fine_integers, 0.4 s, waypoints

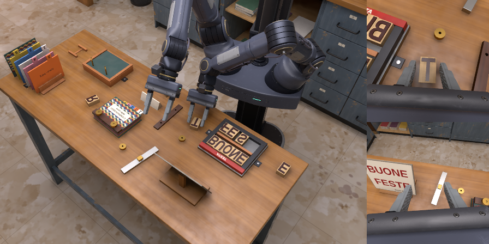R 614 -199 217, 71 0 -70, 0 -100 -1, 62. L 440 -120 26, 64 2 -76, 2 -100 0, 46. Base. Camera 1305 212 1143, -58 -26 -77, -41 91 0
61426,-19910,21728,-28964,105,-12057,6180,44032,-11995,2635,-29423,-357,-10761,4556,0,0,0

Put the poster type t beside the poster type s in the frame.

61429,-19900,21725,-28972,100,-12058,6180,44075,-11978,2629,-29425,-353,-10762,2256,21,5,4
